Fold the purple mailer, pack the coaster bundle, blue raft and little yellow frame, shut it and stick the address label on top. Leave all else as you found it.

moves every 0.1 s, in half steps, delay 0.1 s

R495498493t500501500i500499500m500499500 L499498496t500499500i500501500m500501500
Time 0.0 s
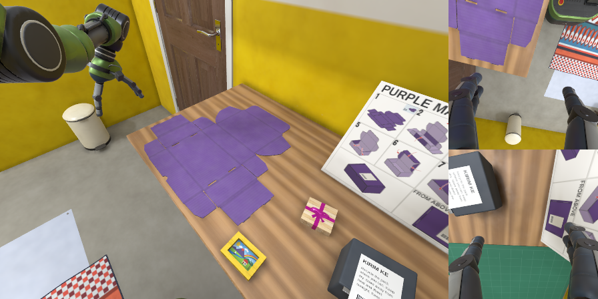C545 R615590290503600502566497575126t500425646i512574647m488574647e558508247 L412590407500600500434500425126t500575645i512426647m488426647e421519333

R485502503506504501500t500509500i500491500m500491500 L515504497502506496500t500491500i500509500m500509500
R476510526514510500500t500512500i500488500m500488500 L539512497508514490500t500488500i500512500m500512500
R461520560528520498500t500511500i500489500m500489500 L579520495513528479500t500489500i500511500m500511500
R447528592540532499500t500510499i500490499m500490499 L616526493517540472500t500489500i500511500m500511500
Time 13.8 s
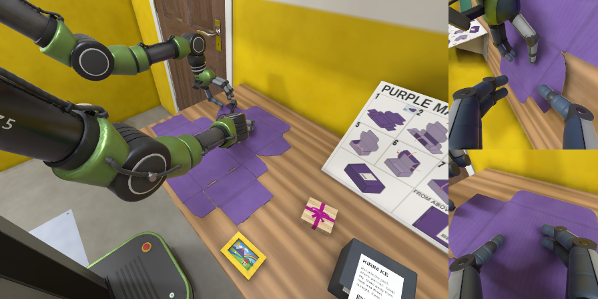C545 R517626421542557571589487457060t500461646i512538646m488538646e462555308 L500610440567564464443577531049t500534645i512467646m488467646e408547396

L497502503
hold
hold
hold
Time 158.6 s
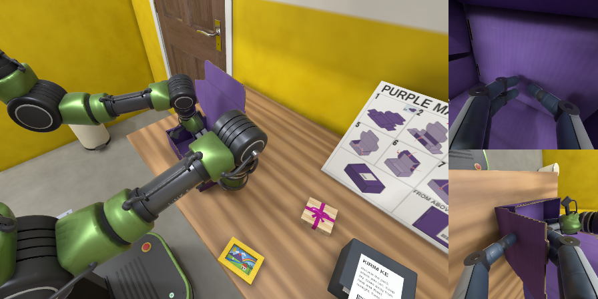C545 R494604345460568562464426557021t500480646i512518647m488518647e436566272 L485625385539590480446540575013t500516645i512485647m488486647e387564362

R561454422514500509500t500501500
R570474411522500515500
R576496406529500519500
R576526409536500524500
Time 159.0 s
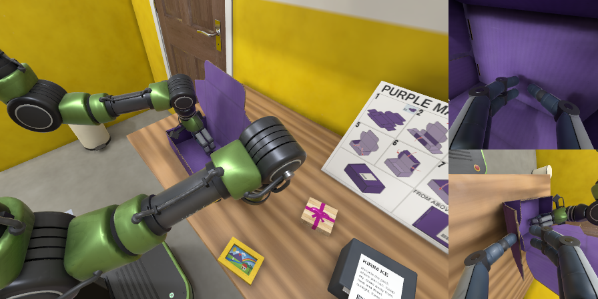C545 R504596333457561567468420551020t500481646i512518647m488518647e440566274 L485625385539590480447540574013t500516645i512485647m488486647e387564362

R570552417538500525500
R555576436536500524500
R541584459533500521500
R522566479
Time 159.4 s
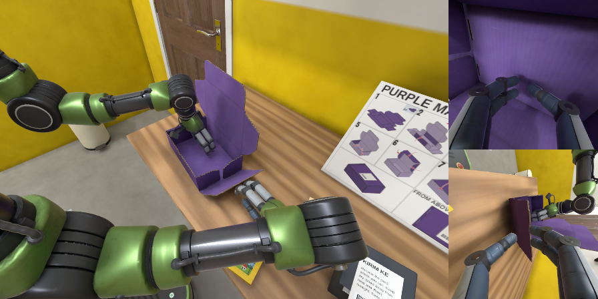C545 R515604320450539577479408533020t500481646i512518647m488518647e450565274 L485625385539590480446540575013t500516645i512485647m488486647e387564362

R510538490511500506500i500501500
Lt500518506
R499506499
hold
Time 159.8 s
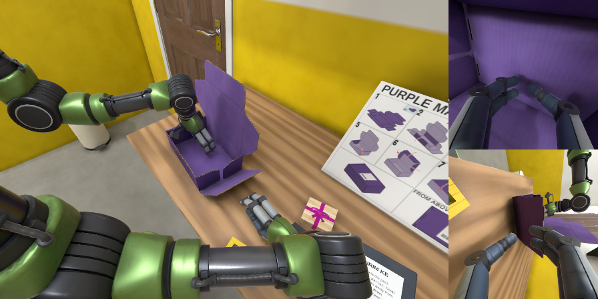C545 R517610319448530580483405526020t500481646i512518647m488518647e455564273 L485625385539590480446540575013t500515646i512485647m488486647e387564362

Lt500518505
hold
hold
R501504499
Lt500518504
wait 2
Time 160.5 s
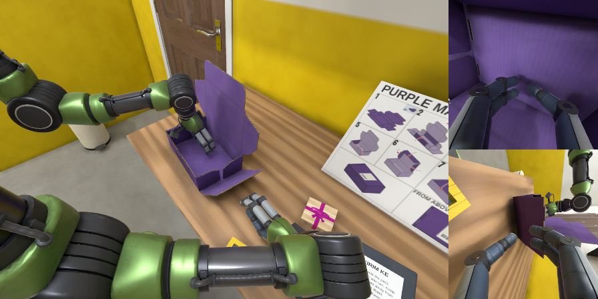C545 R517610319449531580483405526020t500481646i512518647m488518647e455564273 L485625385539590480446540575013t500515646i512485647m488486647e387564362

hold
R480514525501500501500
R462524550503500503500
R444526569
R443518574
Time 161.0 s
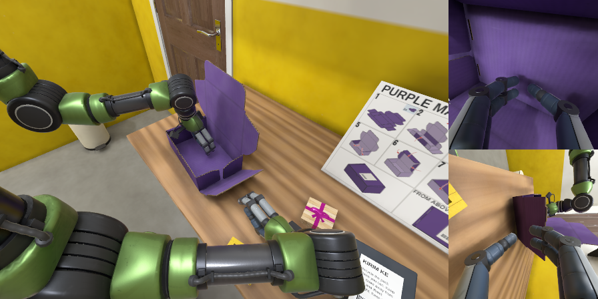C545 R514612321448530580484405525020t500481646i512518647m488518647e454564273 L485625385538590480446540575013t500516646i512485647m488486647e387564362

R442504572499502499500
R443492568494502497500
R443484562490502493500 Lt500518504
R448480558486500491500
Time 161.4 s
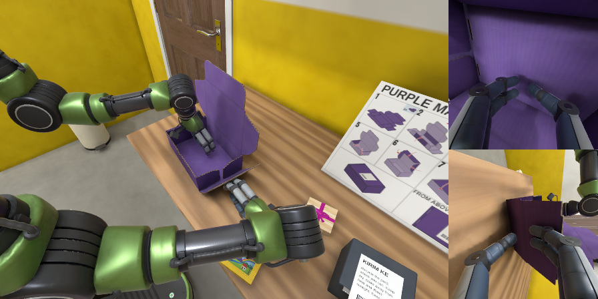C545 R505613333449531580484405526020t500481646i512518647m488518647e446565274 L485625385539590480446540575013t500516646i512485647m488486647e387564362

R449480554485500490500
R452482551482500487500
R456488544476500484500
R462494539471500481500
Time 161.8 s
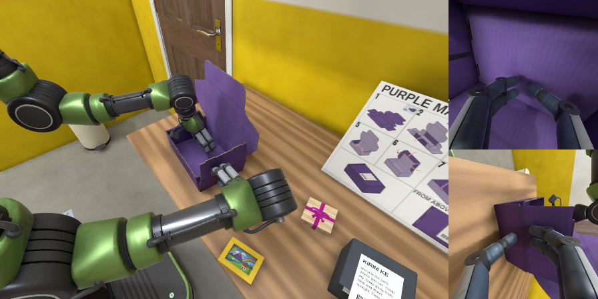C545 R497610343451540577479409534020t500481646i512518647m488518646e439566273 L485625385539590480446540575013t500516645i512485647m488486647e387564362

R469500532467500479500
R478502526467500479500
R487504518475500485500 Lt500517505
Ri500501501
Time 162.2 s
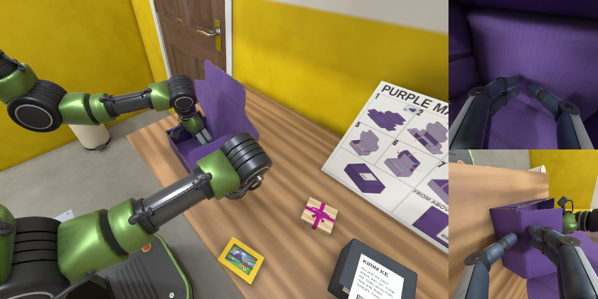C545 R492609348456558569469419549019t500481646i512517646m488517646e436566272 L485625385539590480446540575013t500516645i512485647m488486647e387564362

hold
Rm500502501
R500504500
Rm500501501
